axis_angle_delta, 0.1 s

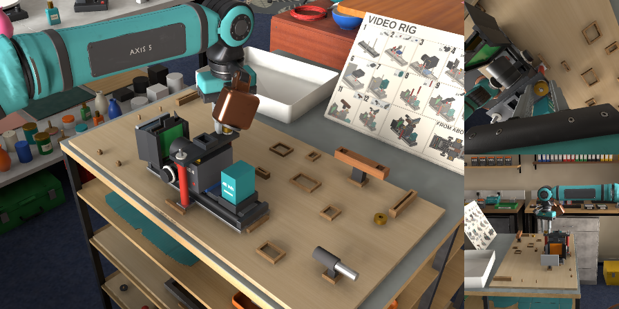R 588 -229 158, 0 0 -100, 74 -67 0, 30. Base. Camera -151 -637 665, 73 39 -57, 47 -88 -1

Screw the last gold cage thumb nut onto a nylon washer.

position: 0.0 0.0 0.6; rotation: -0.03 0.14 -0.99 0.1; gripper: 3.8
base: 0.0 0.0 0.0
